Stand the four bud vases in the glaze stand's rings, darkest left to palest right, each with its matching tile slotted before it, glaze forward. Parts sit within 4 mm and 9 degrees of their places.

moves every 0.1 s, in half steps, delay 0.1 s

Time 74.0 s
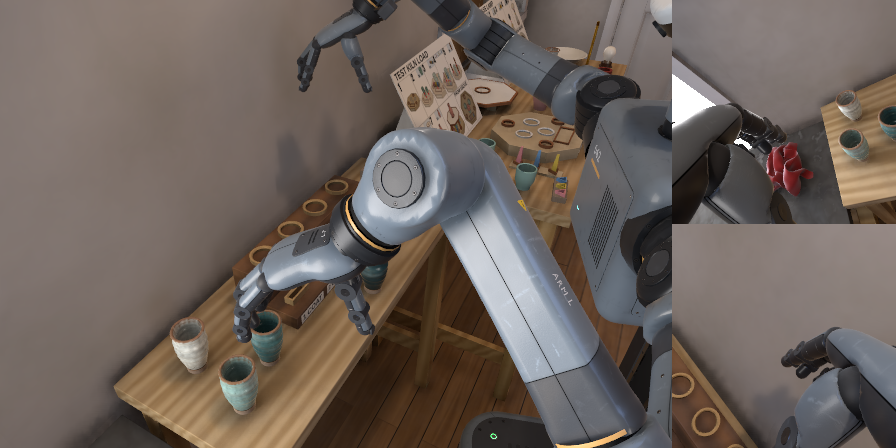C537 R500590478500600500402500520096t517487622i529606624m506607625r482607621e583588522 L492601344500600500598500479096t517513622i529394623m506393625r482393621e566610289

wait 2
Lr501511502
Lr504542495
Lr505563468
Lr503550450
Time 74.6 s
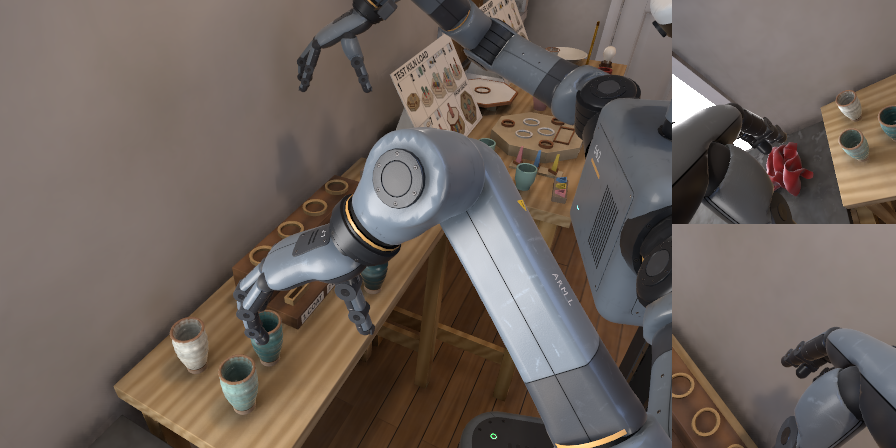C537 R500590478500600500402500520096t517487622i529606624m506607625r482607621e583588522 L492601344500600500598500479096t517513622i529394623m506393625r486439613e566610289

Lr501522458
hold
Lr500501493
Lr500499495
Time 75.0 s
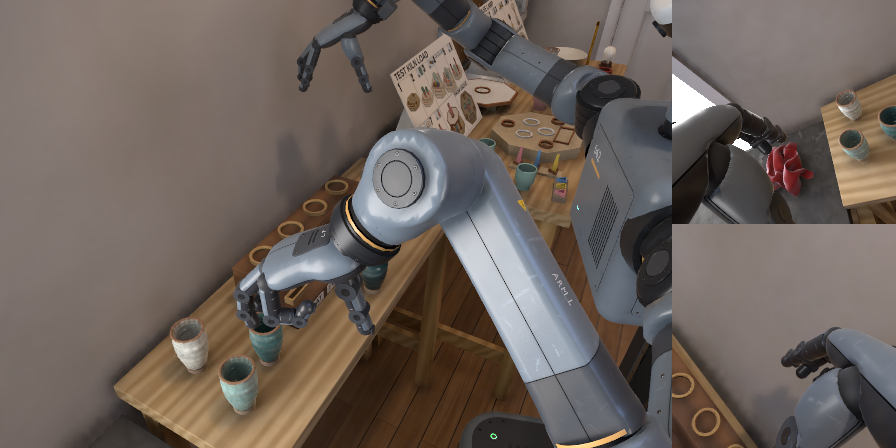C537 R500590478500600500402500520096t517487622i529606624m506607625r482607621e583588522 L492601344500600500598500479096t517513622i529394623m506393625r487461571e566610289

hold
Rr501490501
Rr504458495
Rr505437468
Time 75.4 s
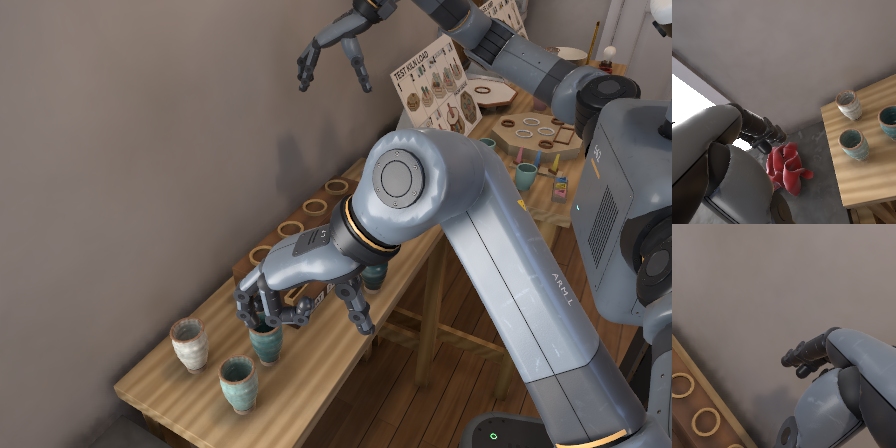C537 R500590478500600500402500520096t517487622i529606624m506607625r483599622e583588522 L492601344500600500598500479096t517513622i529394623m506393625r487460567e566610289

Rr503450449
Rr501479455
hold
Rr500500493
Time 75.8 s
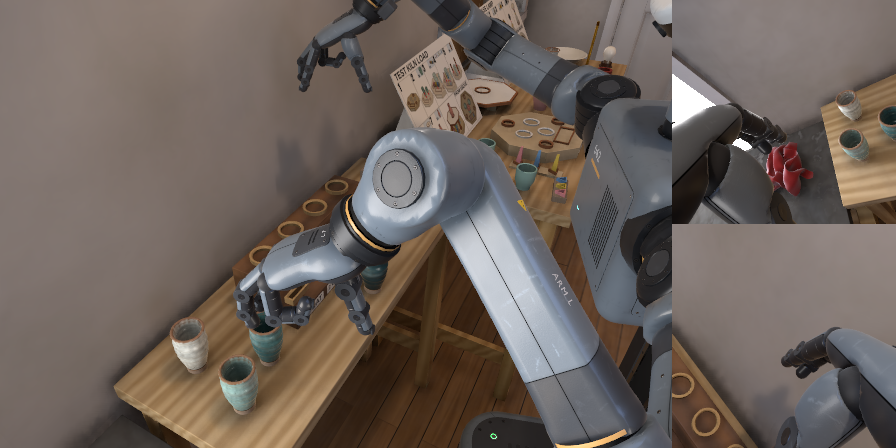C537 R500590478500600500402500520096t517487622i529606624m506607625r487540571e583588522 L492601344500600500598500479096t517513622i529394623m506393625r487460567e566610289

Rr500500498
R507510507500502500500t500506502i499494501m500494500
R518526518502504500500t500511502i499489501m500488500
R531544535504506498500t500512501i499489500m500488500
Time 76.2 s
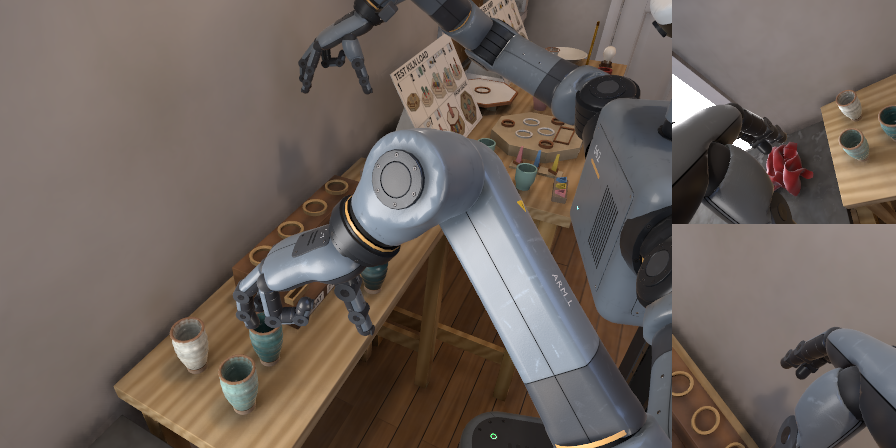C537 R500592479500600500402500521096t517490623i529601625m506603625r487540567e584588523 L492601344500600500598500479096t517513622i529394623m506393625r487460567e566610289

R543562550506508497500t500512500i499488500m500488500
R547572556506510497500t500510500i499488500m500488500
R549574556504510498500t500511500i499487500m500488500
R549574556506510497500t500513500i499488500m500488500
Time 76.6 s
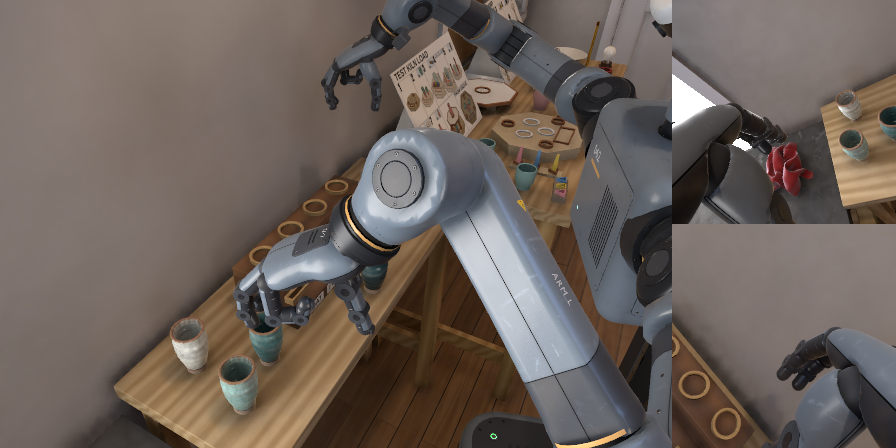C537 R511608492502600504404501529060t517507624i527583625m506585625r487540567e603591531 L492601344500600500598500479096t517513622i529394623m506393625r487460567e566610289

R549572556506510497500t500511500i499488500m500488500
R549572556506510497500t500510500i499488500m500488500
R549574556506510497500t500509500i500495500m500495500
R549574556506510497500t500508500i500496500m500495500
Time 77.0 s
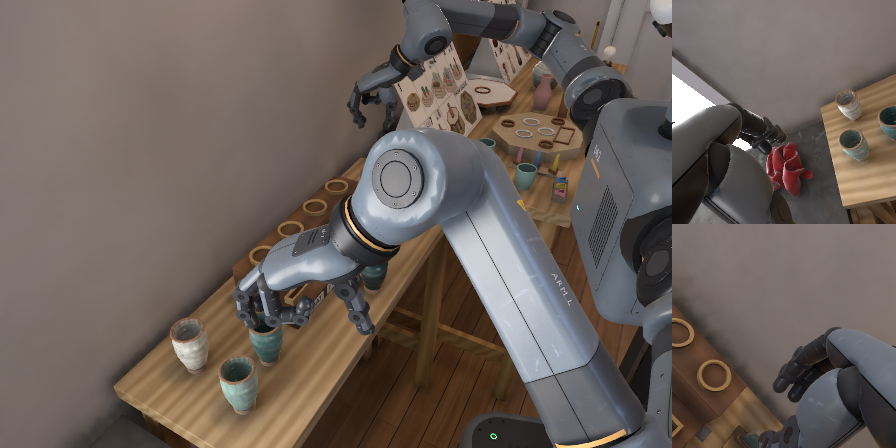C537 R521623503504600508406500535035t517519624i526570625m506572625r487540567e618587532 L492601344500600500598500479096t517513622i529394623m506393625r487460567e566610289

R547572556506510497500t500502499i500497499m500497499r500500499
R547572554506510497500t501511497i499492498m500491498r500500497
R547574556504510498500t500502500i500499500m500499500r500500499
R545570554504510498500t500508499i500498500m500498500r500500499
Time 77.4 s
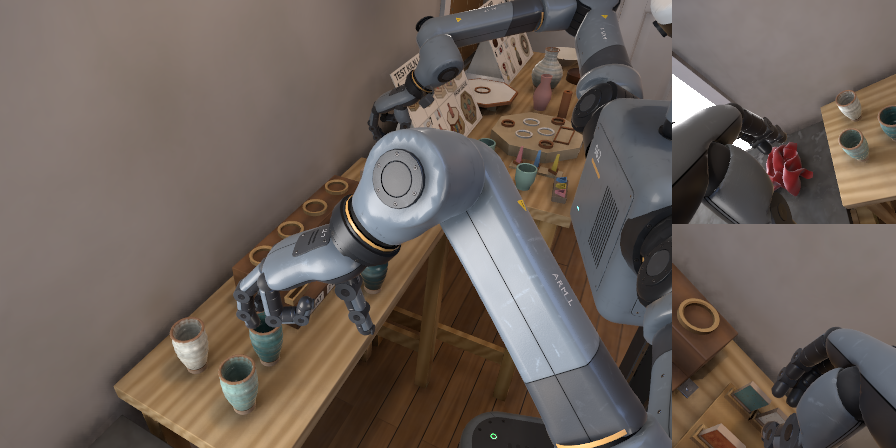C537 R532639515506599512409501542020t518529622i525564623m506565623r487540565e633573527 L492601344500600500598500479096t517513622i529394623m506393625r487460567e566610289

R543562550506510497500t499497501i500503501m500503501r500500502
R534550539
R523536528502504500500r500500501
R514520517502504500500i500501500
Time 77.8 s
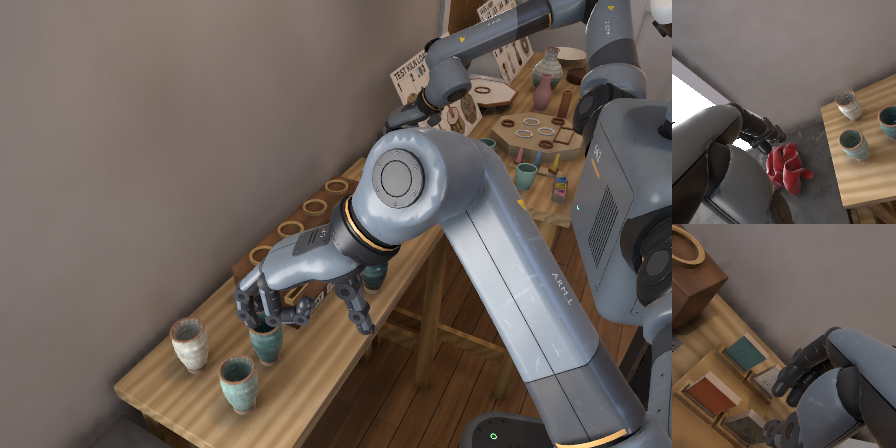C537 R541653526508599514412500548024t517527623i525567624m506568624r487540567e637565523 L492601344500600500598500479096t517513622i529394623m506393625r487460567e566610289

R507508505
hold
hold
R498520500t500503500i500498500m500497500
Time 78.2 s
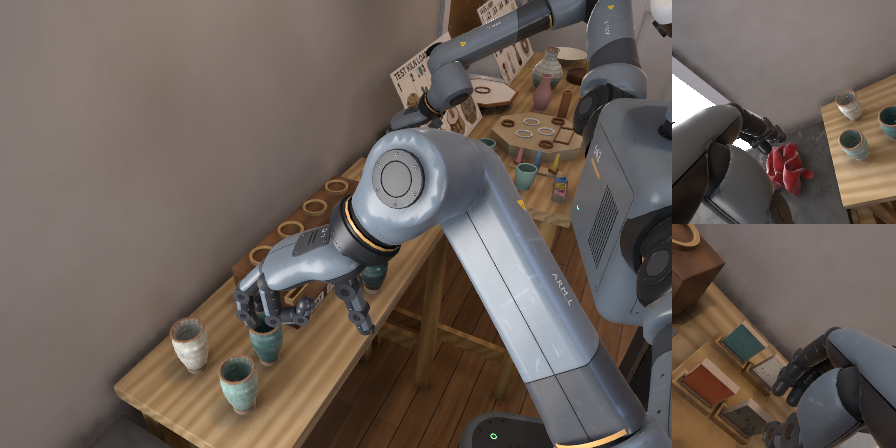C537 R542654526509599515413500548024t517526623i525567624m506568624r487540567e637565522 L492601344500600500598500479096t517513622i529394623m506393625r487460567e566610289

R498538500t500505500i500496500m500495500
R498542502m500495500
R500532502t500504500i500496500m500495500
R502518500t500503500i500496500m500495500
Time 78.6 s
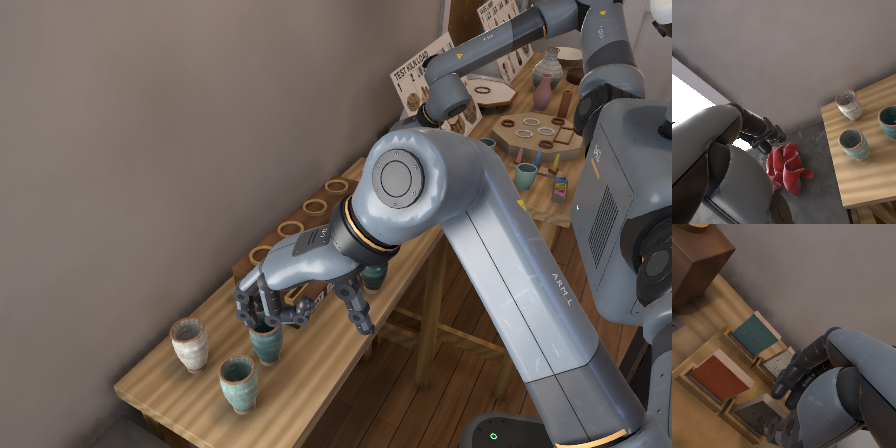C537 R541661527509599515412501548016t517531623i525564624m506563625r487540567e635569525 L492601344500600500598500479096t517513622i529394623m506393625r487460567e566610289

Rt500503500i500496500m500495500
Rt500504500i500496500m500495500
Rt500504500i500496500m500495500
Rt500504500i500496500m500495500
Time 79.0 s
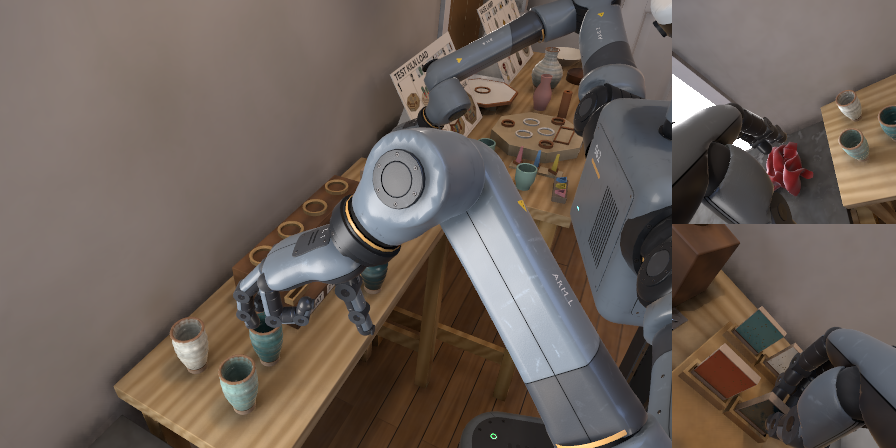C537 R541663527509599515413500548006t517535624i524558625m506557625r487540567e634571526 L492601344500600500598500479096t517513622i529394623m506393625r487460567e566610289

Rt500499500i500495500m500500499
R500500500t501504498i500499499m500497498
Rt501512496i500497498m500495497r500500498
R500492500t502518494i500495497m500492497r500500497
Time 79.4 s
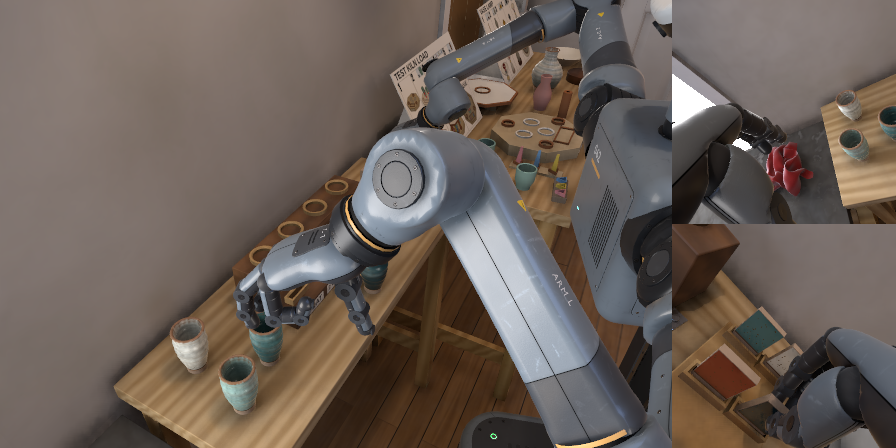C537 R541663527509599515412500548005t517535623i524556625m506555624r487540567e634571526 L492601344500600500598500479096t517513622i529394623m506393625r487460567e566610289

R500480500t502518494i499493497r500500497
R500458500t502516494m500491496r500500497
R500434498r500500497
R500410496t502515495r500500497
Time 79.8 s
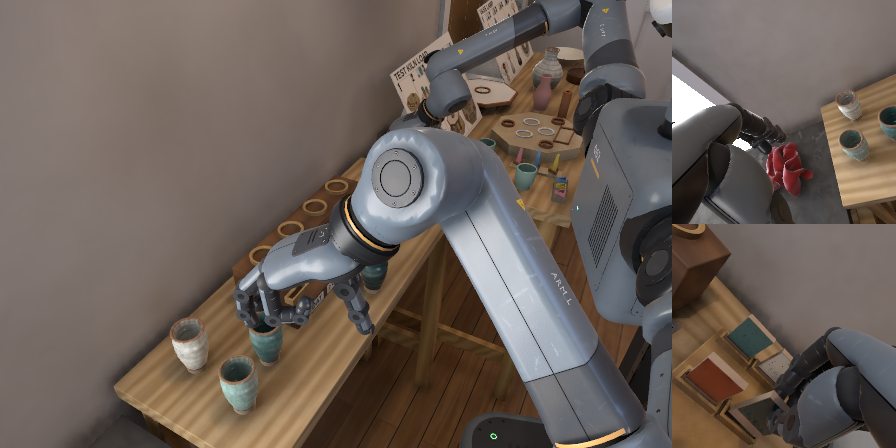C537 R541654527508599515413500548003t517537623i524557624m506555625r487540562e637565522 L492601344500600500598500479096t517513622i529394623m506393625r487460567e566610289

R495404490i499492497r500500497
R474428460
R455462428r500501497
R446488416
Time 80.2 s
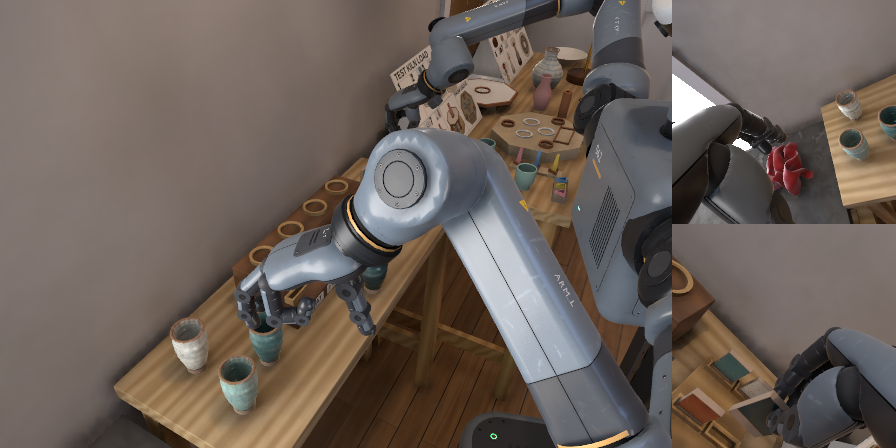C537 R536638518508598515412500548003t517537623i524557624m506555625r487540559e636566523 L492601344500600500598500479096t517513622i529394623m506393625r487460567e566610289

R444500417e412652570
R444506413r500501499e387642542
R443508405
R443512403
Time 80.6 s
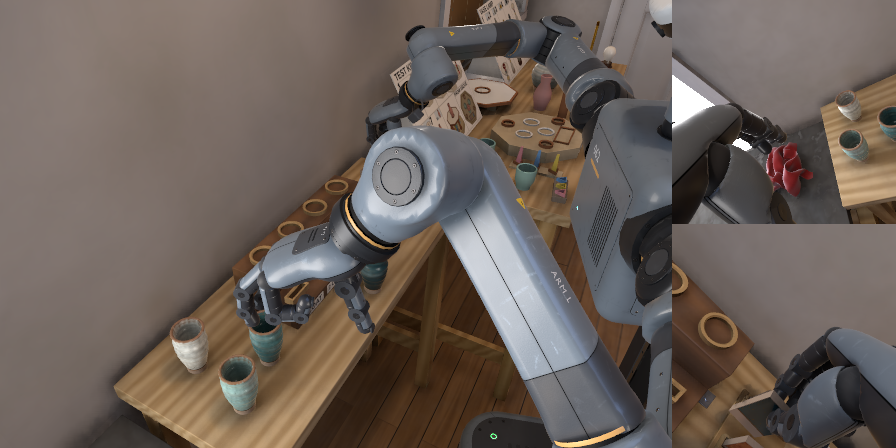C537 R524639499509599515413500548003t517537623i524557624m506555625r487542557e613596533 L492601344500600500598500479096t517513622i529394623m506393625r487460567e566610289

R443512403
R443510405500500500500
R443510407
R445510406
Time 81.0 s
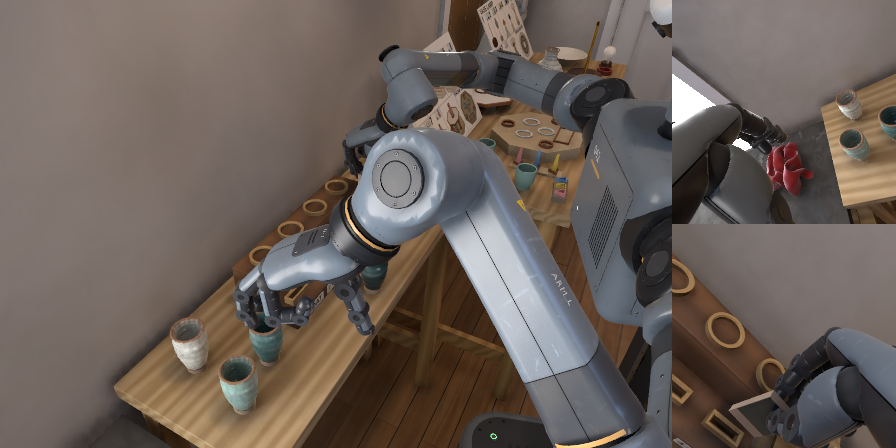C537 R511641477509598515413501549003t517537623i524557624m506555625r487542557e587607525 L492601344500600500598500479096t517513622i529394623m506393625r487460567e566610289

R445512404e408492442
R443510405e414474437
R443508407e422476433
R443510407e429480428
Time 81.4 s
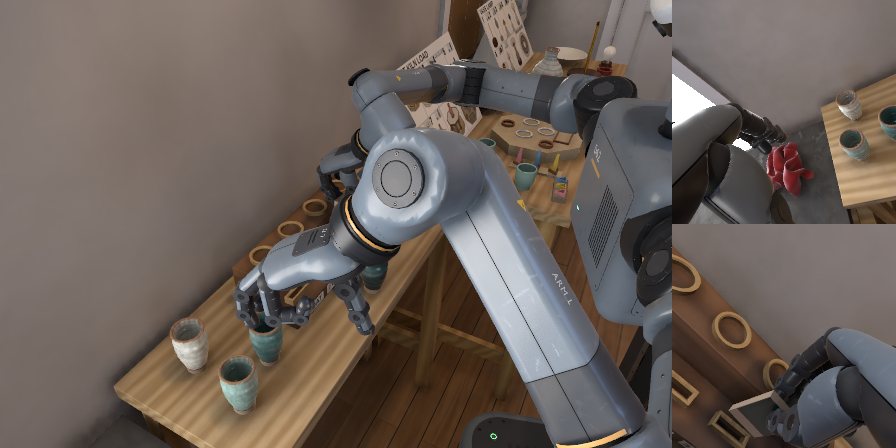C537 R499644456509598516413500549003t517537623i524557624m506555625r487542557e567604510 L492601344500600500598500479096t517513622i529394623m506393625r487460567e566610289

R444510409e434486418
R446512408e442482415
R446514408e450484412
R448514416
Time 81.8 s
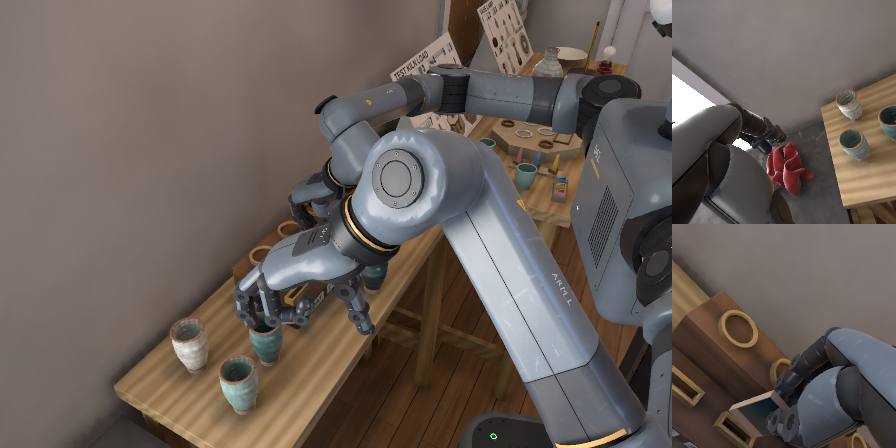C537 R486647436509598516413500549003t517537623i524557624m506555625r487542557e554600491 L492601344500600500598500479096t517513622i529394623m506393625r487460567e566610289

R458518430
R472520454
R484522477
R493514493
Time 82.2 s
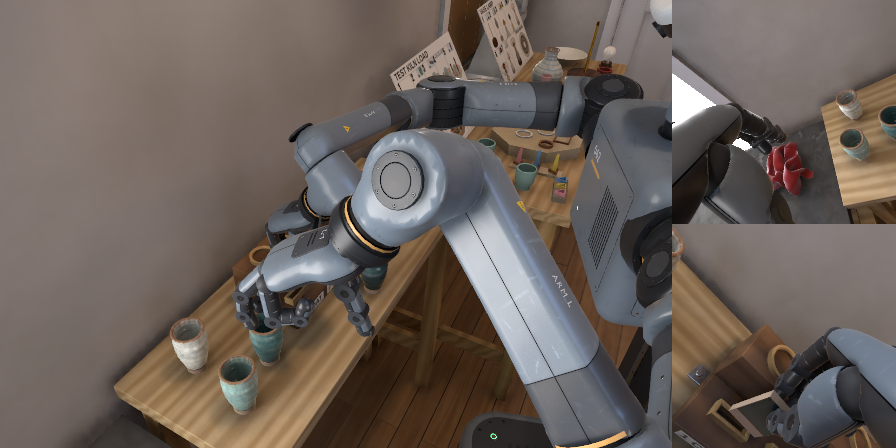C537 R479651424509598516413500548003t517537623i524557624m506555625r487542557e550601478 L492601344500600500598500479096t517513622i529394623m506393625r487460567e566610289

hold
R500500500
hold
hold
R502504500502492500500t501515495r500501500
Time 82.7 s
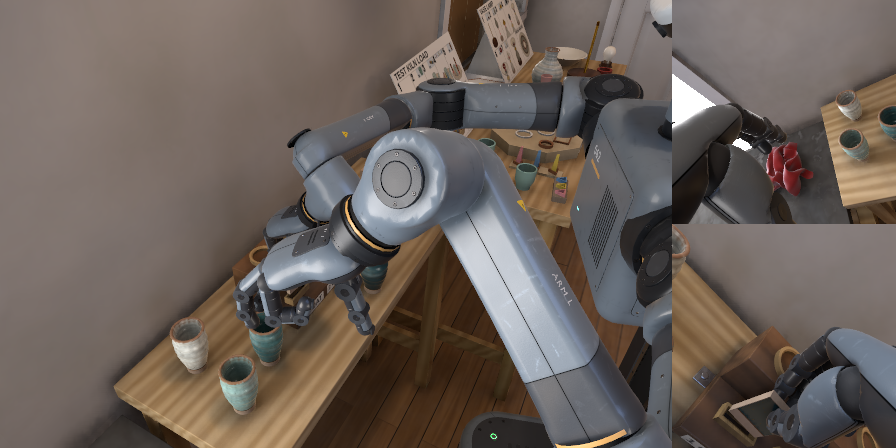C537 R479652424508598516412500548003t517537623i524557624m506555625r487542557e550602478 L492601344500600500598500479096t517513622i529394623m506393625r487460567e566610289

R502508500504484500500
R500510500504488500500
R500510502
R500510500
